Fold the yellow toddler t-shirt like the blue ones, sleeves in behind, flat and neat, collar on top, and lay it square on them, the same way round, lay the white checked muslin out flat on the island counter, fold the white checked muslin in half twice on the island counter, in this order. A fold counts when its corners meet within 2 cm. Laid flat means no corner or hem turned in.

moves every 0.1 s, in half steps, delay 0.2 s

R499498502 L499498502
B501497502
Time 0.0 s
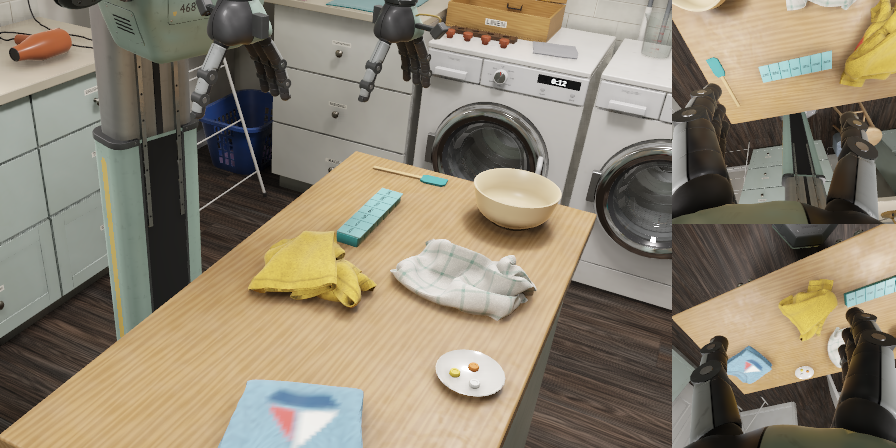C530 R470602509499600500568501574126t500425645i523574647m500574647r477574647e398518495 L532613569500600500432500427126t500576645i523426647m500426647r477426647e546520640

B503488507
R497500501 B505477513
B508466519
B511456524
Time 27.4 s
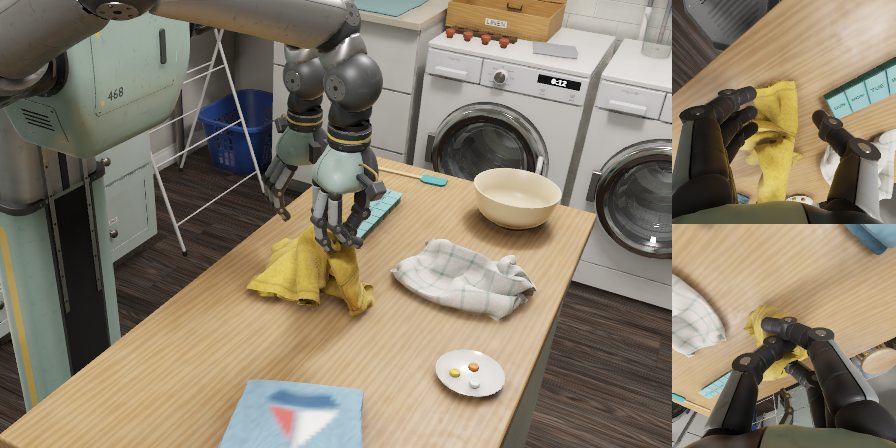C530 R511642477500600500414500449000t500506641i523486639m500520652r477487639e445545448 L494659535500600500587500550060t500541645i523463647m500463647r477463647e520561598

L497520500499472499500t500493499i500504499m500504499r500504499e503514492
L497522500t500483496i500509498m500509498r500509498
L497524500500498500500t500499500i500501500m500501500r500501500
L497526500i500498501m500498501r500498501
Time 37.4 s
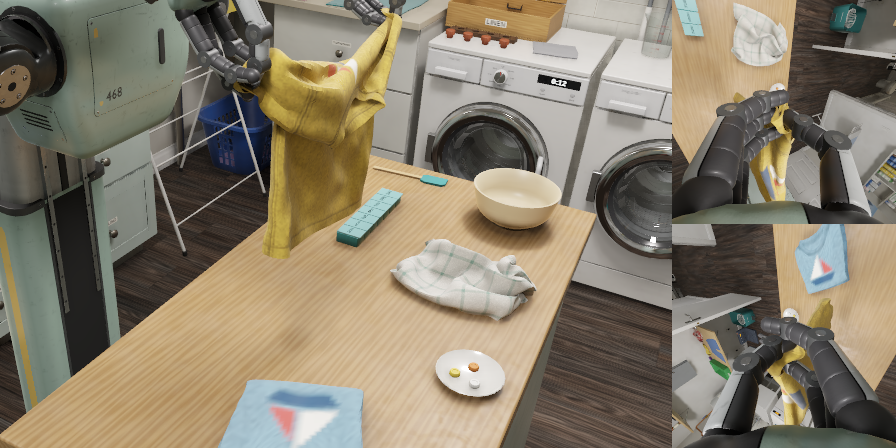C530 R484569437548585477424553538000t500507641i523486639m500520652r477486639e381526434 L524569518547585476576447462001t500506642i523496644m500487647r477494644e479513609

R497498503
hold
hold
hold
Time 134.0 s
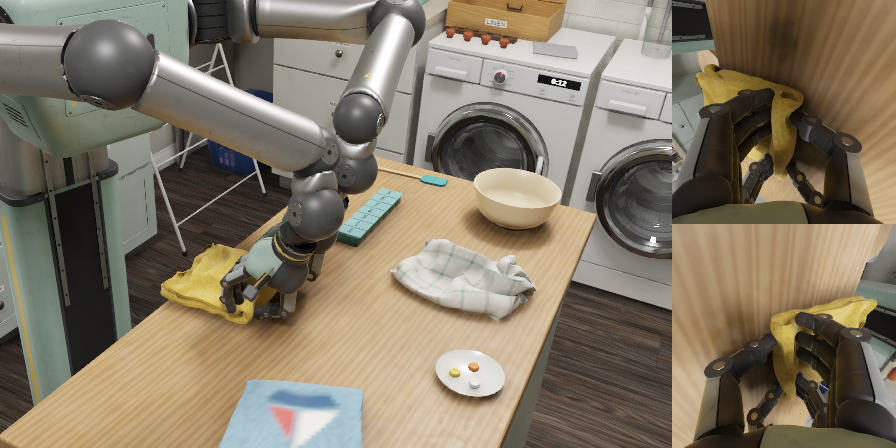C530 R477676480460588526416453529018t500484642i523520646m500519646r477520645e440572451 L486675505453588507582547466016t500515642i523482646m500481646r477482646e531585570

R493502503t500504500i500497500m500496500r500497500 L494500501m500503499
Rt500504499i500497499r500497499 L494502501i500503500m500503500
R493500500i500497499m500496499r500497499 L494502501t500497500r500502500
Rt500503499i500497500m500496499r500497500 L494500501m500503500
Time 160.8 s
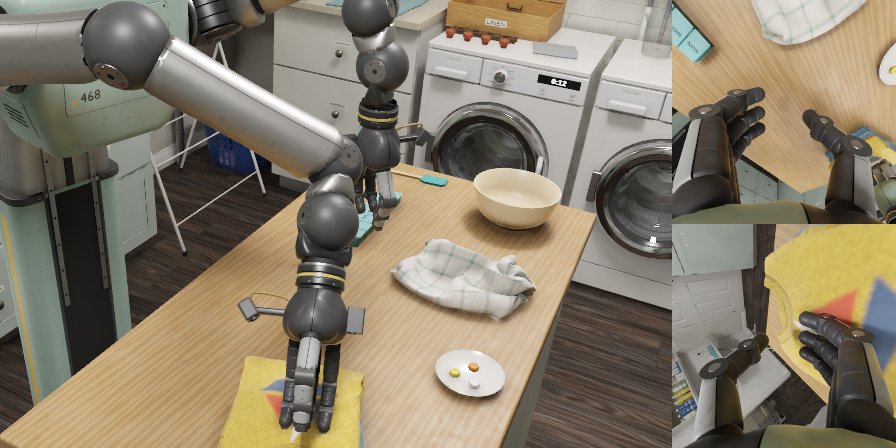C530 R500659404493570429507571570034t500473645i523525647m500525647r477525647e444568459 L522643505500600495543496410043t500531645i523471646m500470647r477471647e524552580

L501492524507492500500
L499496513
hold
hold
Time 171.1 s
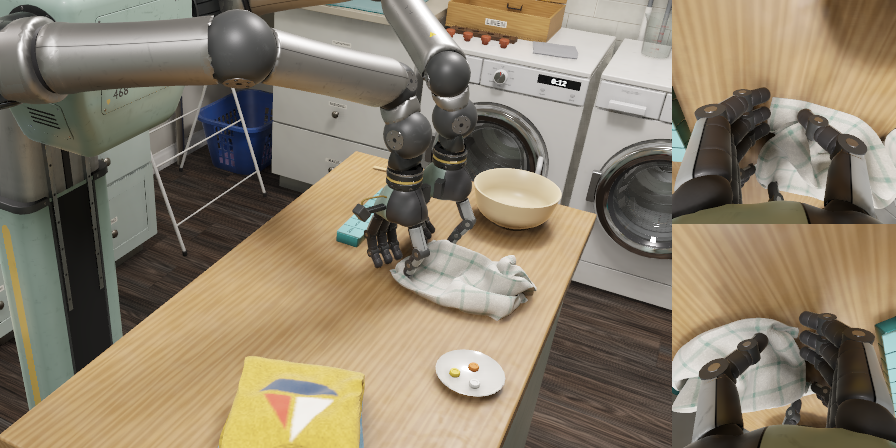C530 R538676514504600496440505580035t500473645i523525647m500525647r477525646e472576486 L559675542502600500591498458030t500525645i523477646m500477647r477477646e523571601

R496506498 L497504500
R496504498 L497504500
R496502498
hold
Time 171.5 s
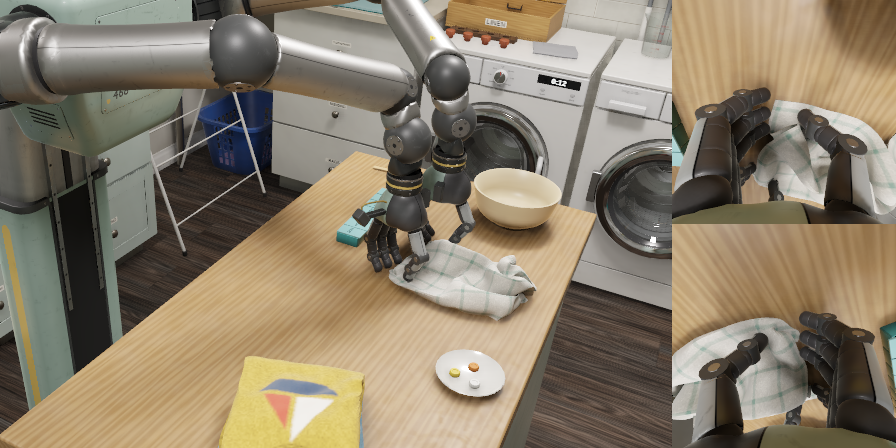C530 R538678514504600496440505580035t500473645i523525647m500525647r477525646e472577487 L559676542502600499591498458030t500525645i523477646m500477646r477477646e523572601

hold
Rt500501500 Lm500499500
hold
R496502498
Rt500502500i500498500m500498500r500499500 Lt500499500i500501500m500501500
R496502496i500499500m500499500 Lt500498500
Rt500506498i500497499m500497499r500497499 Lt500495499i500502500m500502500r500502500
R497502494t500509497i500495499m500495499r500495499 Lt500491497i500504499m500504499r500504499
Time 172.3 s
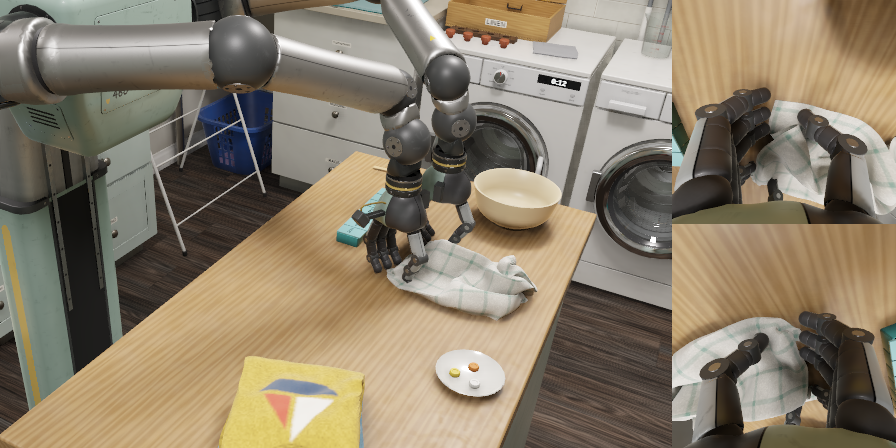C530 R538678514503600496440505580033t500474645i523524646m500524647r477525646e472578487 L559676542502600499591498458029t500524645i523477646m500477646r477477646e523572601

R497502494500500500500t500509497i500495499 L499502499t500491497i500504499m500505499r500505499
Ri500496500m500496500r500496500 Li500504499r500505499
R496500496t500505499i500497500m500496500r500497500 L499500499m500503500r500504500
R496500496500500500500i500497500r500497500 L499500499t500497500i500503500m500503500r500503500
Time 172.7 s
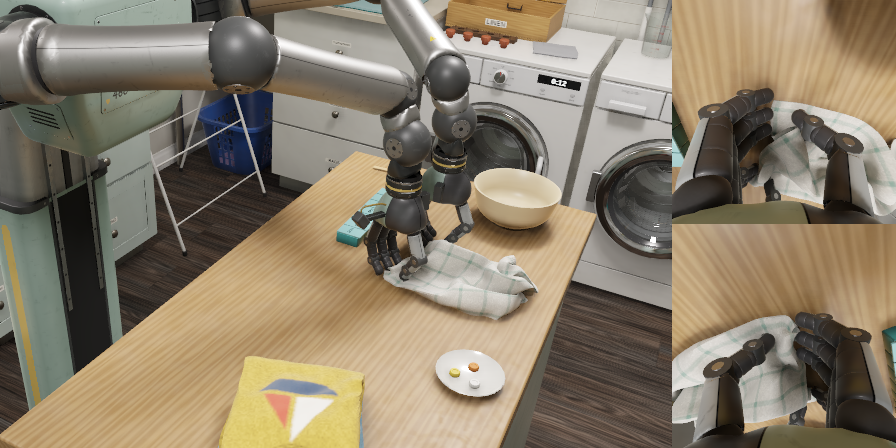C530 R538678514503600496440505580021t500482642i523520645m500521646r477520646e472578486 L559677542502600499591498458017t500516642i523481645m500482645r477481645e523572600

R497500494t500504500i500497500m500497500 L500500497t500500501i500501500m500501500
R497500494501500501500i500497500m500497500r500497500 Lt500498500i500502500m500502500r500502500
Rt500503500i500497500m500497500 L500500500t500500501i500501500
Rt500503500i500497500m500496500r500497500 L500500500t500498500i500502500m500503500r500503500
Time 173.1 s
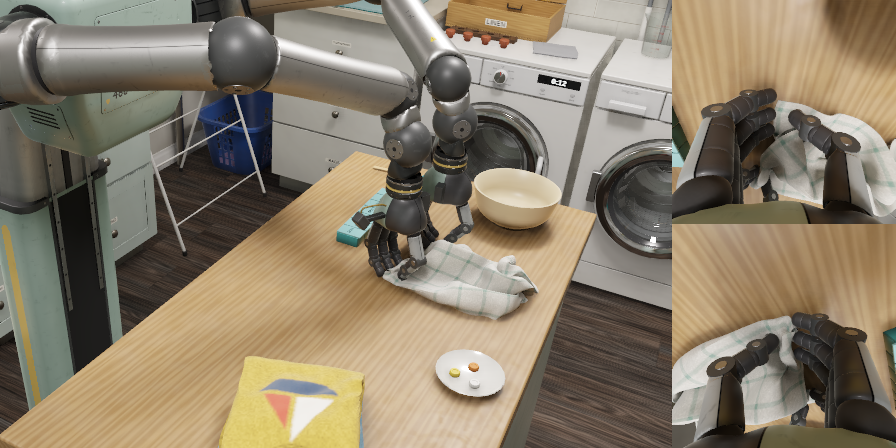C530 R537678513502600497440504580014t500486642i523516646m500518646r477517646e472578486 L560677542502600499591498458013t500514642i523483645m500483645r477483645e523572600

Rt500503500 Lt500500501i500501500m500501500r500501500
R497500497t500503499i500497499m500496499r500497499 L499500499t500496499i500503500m500503500r500503500
Rt500503499i500497499m500496499 L500500497
Lt500496499m500503500r500503500
R496498498t500502500 L499498499i500502500r500503500
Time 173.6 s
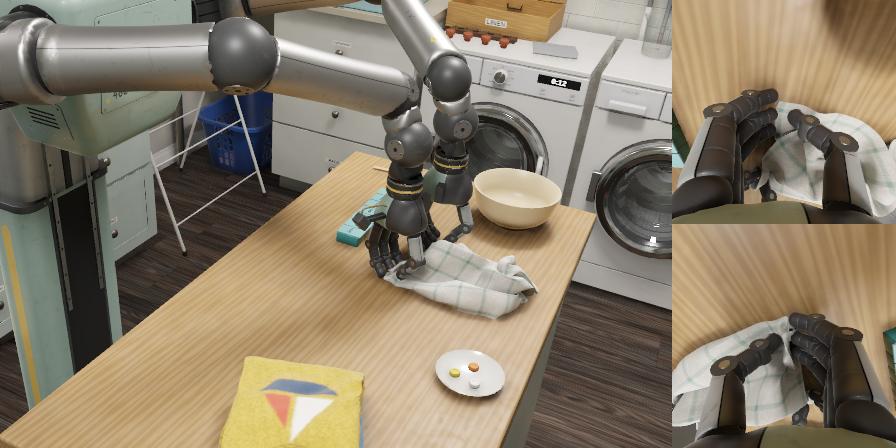C530 R537678513502600497440504580008t500489642i523513645m500515646r477514645e472578486 L560677542502600499591498458008t500512642i523486645m500486645r477485645e523572600

Rr500499500 Lt500497500i500502500m500502500
Rt500502500 Li500502500m500502500r500502500
Ri500498500m500497499r500498500 Lt500498500i500502500m500502500r500502500
Rt500502500 Lt500498500i500502500m500503500r500503500
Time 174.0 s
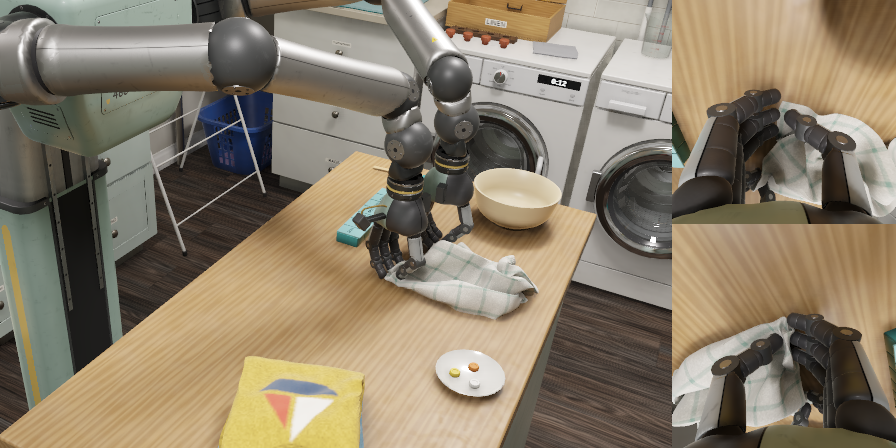C530 R537678512502600497440504580006t500490642i523512645m500514646r477512645e472578486 L560677542502600499591498458001t500508642i523489645m500489645r477489645e523572600

Rm500496499 Lt500498500i500503500
Rt500503499i500498500 Lt500498500m500502500r500502500
Rr500499500 Lt500497500i500502500m500502500r500502500
Lt500497499i500502499m500503499
Rm500496499 Lt500497499i500502499r500502500
Rr500499500 Lt500497499i500502500m500504499r500502500
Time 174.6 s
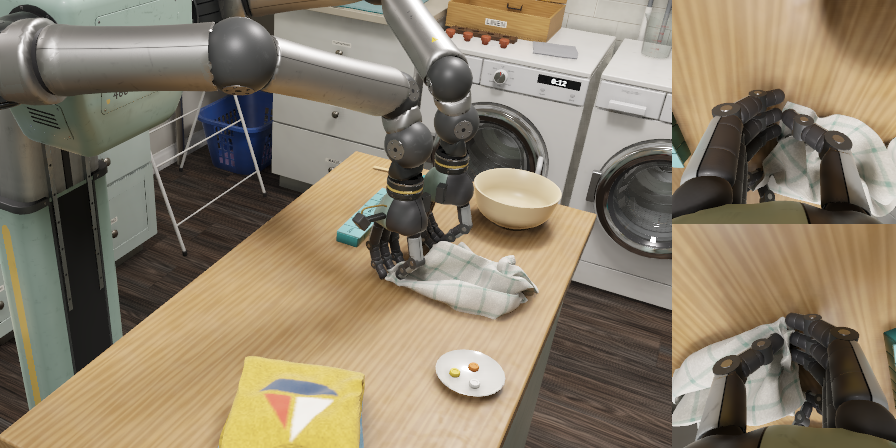C530 R537678512502600497440504580005t500491642i523511645m500513646r477511645e472578486 L560677542502600499591498458000t500506642i523493645m500491646r477492645e523572600

Lt500505503i500496502m500498501r500497502
Lt500502503i500499502m500502501r500500502
Lt500500502i500502501m500503501r500502501
R497498500t500503499 L497498500t500498501m500504500r500504500
Lt500497501i500505500m500505500r500505500
Lt500496500i500505500m500506499r500505500
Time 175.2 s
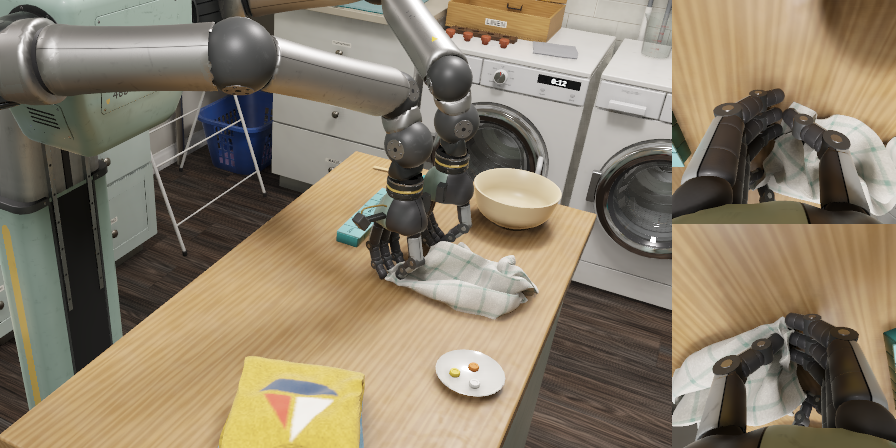C530 R537678513502600497440504580005t500491642i523510645m500513646r477510645e472578486 L560676541503600499591497458000t500507644i523493647m500491647r477493647e523572600

Lt500495500i500505500m500507499r500505500
Rm500496499 Li500504500m500508499r500503500
Lt500495498i500501499m500506498r500502499
Lt500491495i500503498m500508496r500504498
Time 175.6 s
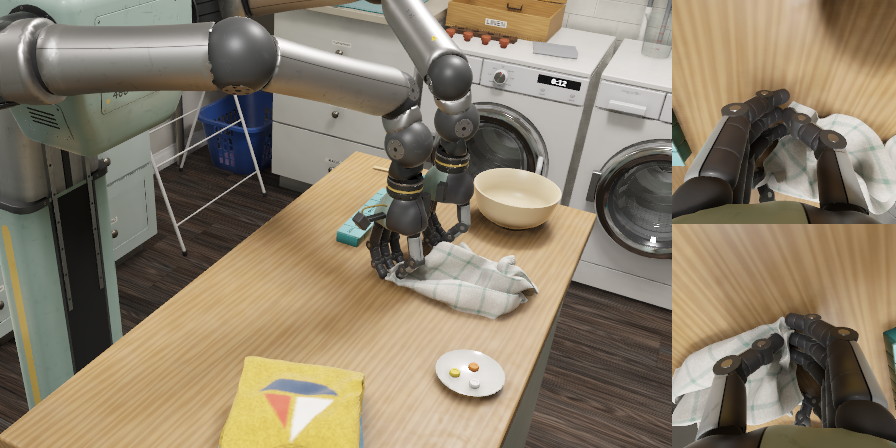C530 R537678513502600497440504580004t500491642i523510645m500513646r477510645e472578486 L560676541503600499591497458000t500506646i523498647m500492648r477499647e523572600

Ri500498499 Lt500488494i500504498m500510496r500505498
Rr500499500 L497496500t500492496i500501500m500508497r500501499
Ri500498500 L497486500t500496498i500498500m500507497r500498500
L499482499t500504500i500492502m500502498r500491502
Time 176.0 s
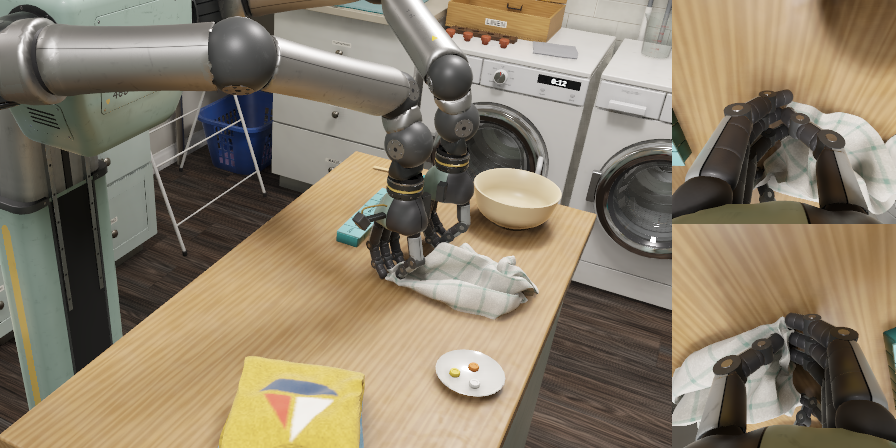C530 R537678513502600497440504580004t500491642i523510645m500513646r477510645e472578486 L560676541503600499591497458000t500504645i523502645m500492648r477503645e523572600

Rt500503499 L499484499t500501500i500496502m500505498r500495502
L500488497501502501500t500503500i500494501m500502498r500494501
Rm500496499 L502492496501506504500t500500499i500498500m500503499r500498500
Rt500504499 L504494496501508504500t500503500i500495500m500499499r500495500
